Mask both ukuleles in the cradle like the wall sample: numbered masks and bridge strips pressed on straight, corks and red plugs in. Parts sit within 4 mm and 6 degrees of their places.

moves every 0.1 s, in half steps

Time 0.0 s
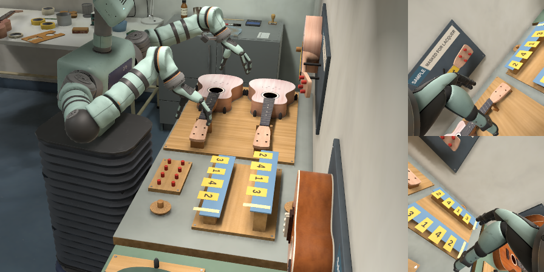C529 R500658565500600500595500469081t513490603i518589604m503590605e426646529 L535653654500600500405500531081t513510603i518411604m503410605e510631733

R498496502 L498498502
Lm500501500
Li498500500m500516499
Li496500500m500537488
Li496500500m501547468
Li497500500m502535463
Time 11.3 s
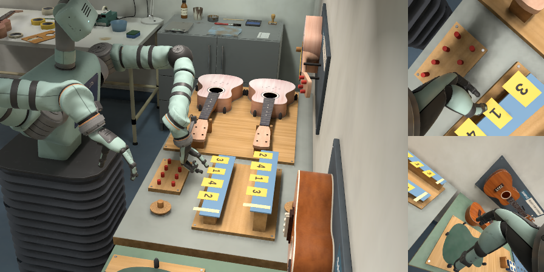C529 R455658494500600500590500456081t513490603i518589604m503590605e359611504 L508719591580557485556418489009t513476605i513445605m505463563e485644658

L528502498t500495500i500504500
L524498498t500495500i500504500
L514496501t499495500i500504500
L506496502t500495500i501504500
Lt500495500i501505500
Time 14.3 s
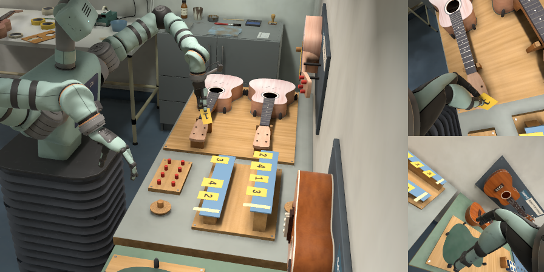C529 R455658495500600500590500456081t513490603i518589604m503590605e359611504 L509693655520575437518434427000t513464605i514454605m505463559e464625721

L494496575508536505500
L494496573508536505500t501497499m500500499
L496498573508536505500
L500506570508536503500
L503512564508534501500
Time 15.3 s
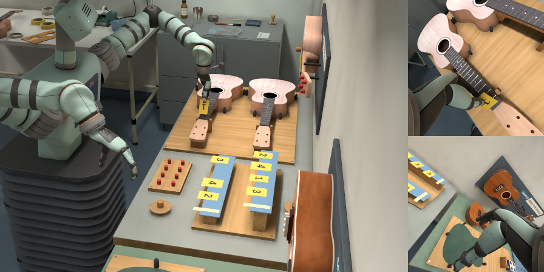C529 R455658495500600500590500456081t513490603i518589604m503590605e359611504 L508697680489582443485442420000t513464605i514454605m505463558e453627731

hold
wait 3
L498498498
hold
hold
hold
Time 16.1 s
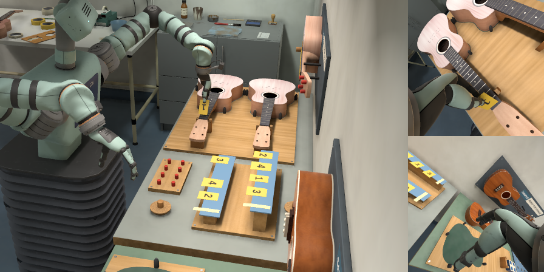C529 R455658495500600500590500456081t513490603i518589604m503590605e359611504 L508697680489582443485442420000t513464605i514454605m505463558e454627731

L498502494506496502500
L499508488510492503500
L499516488516490505500
L499520492522490502500e533490467
L500522500526494498500
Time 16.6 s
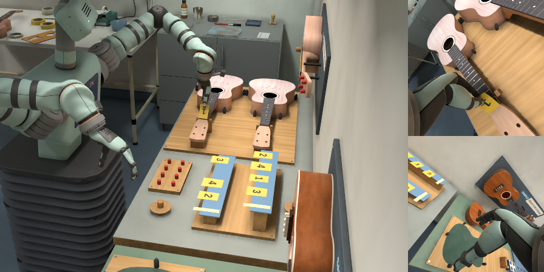C529 R455658495500600500590500456081t513490603i518589604m503590605e359611504 L509702678491589455492455411000t513464605i514454605m505463558e459626726

L499520508528498496500
L497516508530500496500
L498512502532500493500
L498510498534500493500
L498508496536500493500
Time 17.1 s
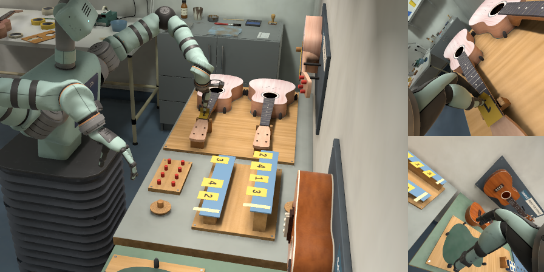C529 R455658495500600500590500456081t513490603i518589604m503590605e359611504 L509707680496599483491483402000t513464605i514454605m505463558e467624716

L498508494536500493500
L498508494534500493500
L498506496534500493500
L498506496532500493500
L498506496526500496500
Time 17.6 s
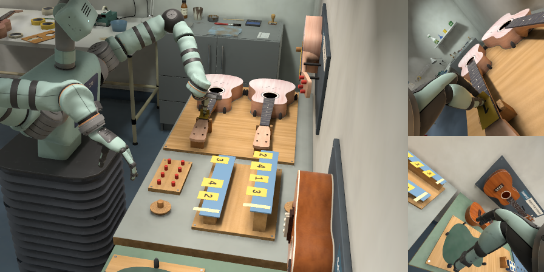C529 R455658495500600500590500456081t513490603i518589604m503590605e359611504 L509708679503599515491515402000t513464605i514453605m505463558e476622701

L498506498518500499500
hold
L498504504502500500500
L498504504
hold
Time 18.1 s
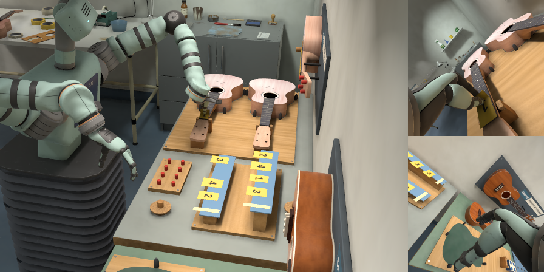C529 R455658495500600500590500456081t513490603i518589604m503590605e359611504 L509708679504598521491521403000t513462604i514453605m505463558e478622695

hold
Lt500501500i500499500
Lt500501500
Li499497500
hold
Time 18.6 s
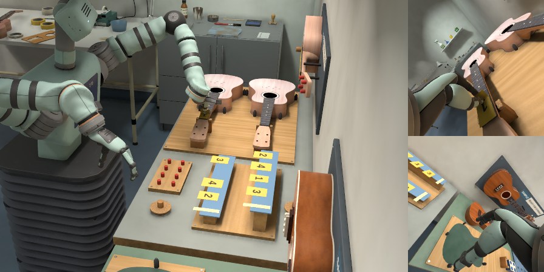C529 R455658494500600500590500456081t513490603i518589604m503590605e359611504 L509708679504598521491521403000t513462604i513451605m505463558e478623695

Lt500501501i499497501
hold
Lt500501500i499497500
Li500497500
hold
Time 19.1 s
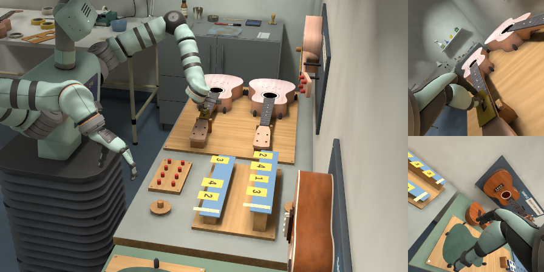C529 R455658494500600500590500456081t513490603i518589604m503590605e359611504 L509709679504598521491521403000t512461603i513447606m505463558e478623695

hold
hold
Li499497500
hold
Li497481501
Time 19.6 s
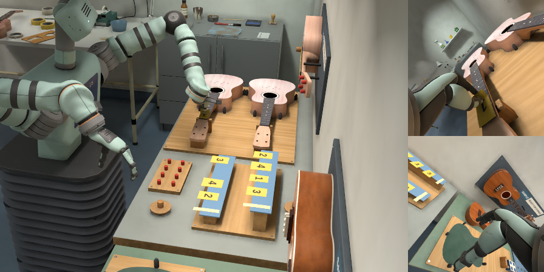C529 R455658494500600500590500456081t513490603i518589604m503590605e359611504 L509709679504598521491521403000t512461603i512443606m505463558e478623695

L496502502i497481500
Li498481499
Li499486498
L498502502
hold
hold
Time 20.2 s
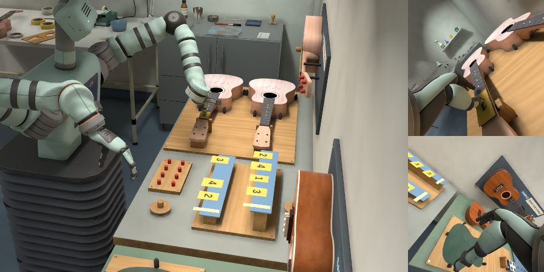C529 R455658494500600500590500456081t513490603i518589604m503590605e359611504 L509709679504598521491521403007t513460603i509417605m505463558e478623695

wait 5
L499494508
L499488512
L500488524i500499500
L500494530i504498500
L500504522i506498500
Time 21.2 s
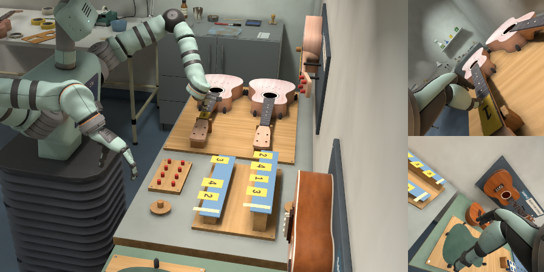C529 R455658495500600500590500456081t513490603i518589604m503590605e359611504 L509707683503598520491521403010t512462603i510416605m505463558e476621698

L499512508i506499500
L502508500i504498500
L506502496
L511502489
L512502481
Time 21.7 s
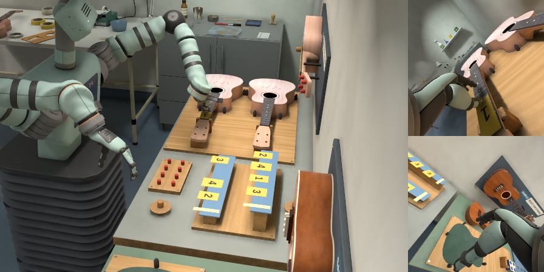C529 R455658495500600500590500456081t513490603i518589604m503590605e359611504 L511709682504598521491521403008t512459602i517415606m505463558e477623697

L506500471
L497500462
L491500461
L487500467
L480500478
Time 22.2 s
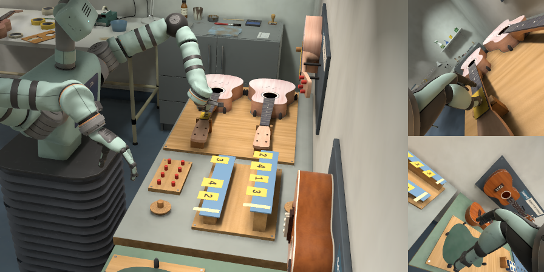C529 R455658495500600500590500456081t513490603i518589604m503590605e359611504 L510709673504598521491521403007t513459602i517415605m505463558e480623690

L475498490
L480488506
L488482523
L492486549
L493496567i501500500
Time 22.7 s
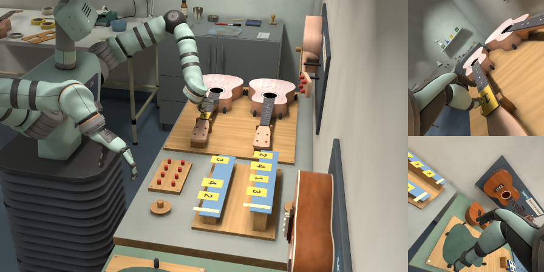C529 R455658494500600500590500456081t513490603i518589604m503590605e359611504 L507707677504598520491521403010t513462603i517415605m505463558e477621694

L496508554
L498514528
L498510504
L497502486
L494502470
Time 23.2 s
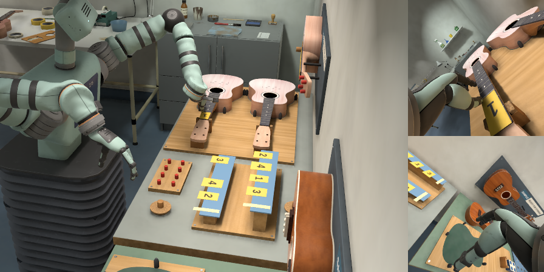C529 R455658495500600500590500456081t513490603i518589604m503590605e359611504 L506709683504598520491521403008t513459602i518415605m505463558e476622698

L491500459
L490500455
L492496456
L494486472
L497470486
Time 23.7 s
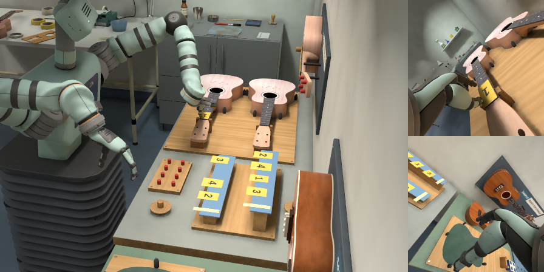C529 R455658494500600500590500456081t513490603i518589604m503590605e359611504 L504708673503598521491521403010t512461603i518415605m505463558e479622691

L501450486
L504438478
L506446477
L505464484
L501482492
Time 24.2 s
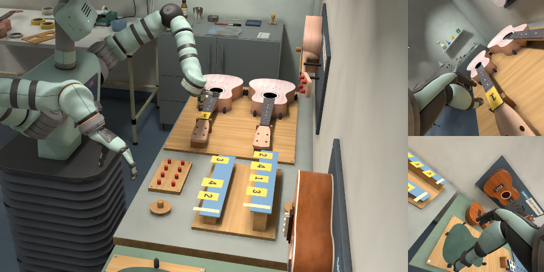C529 R455658495500600500590500456081t513490603i518589604m503590605e359611504 L506696668504598520491521403011t512462604i518415605m505463558e476614688

hold
L498498502
hold
hold
hold
L498498504
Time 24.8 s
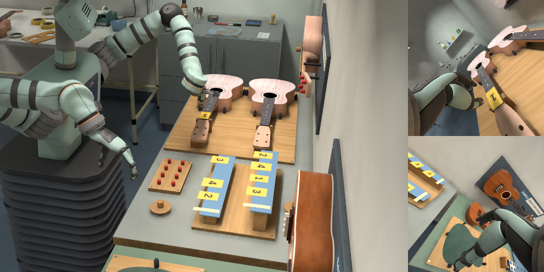C529 R455658495500600500590500456081t513490603i518589604m503590605e359611504 L506695667503598520491521403011t512462604i518415605m505463558e476613687

hold
hold
hold
L497498490496496498500t500516501i495506500m500500504
L496500472492490497500i495511500
